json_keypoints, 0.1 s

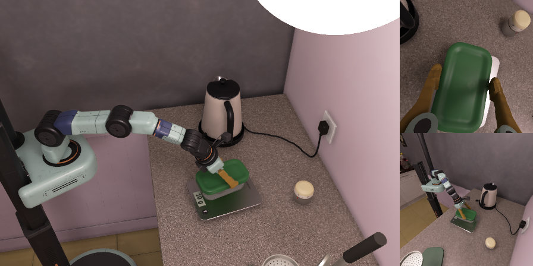R 477 -302 94, 51 -11 -86, -18 -98 2, 96. Camera -62 -942 1080, 41 59 -70, 82 -57 0
{"arm": {"points": [416.4, -289.1, 197.0, 487.3, -244.6, 93.2, 466.9, -358.9, 95.2]}}

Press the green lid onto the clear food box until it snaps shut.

{"arm": {"points": [416.3, -289.0, 195.7, 487.6, -242.6, 91.9, 466.6, -360.7, 94.0]}}
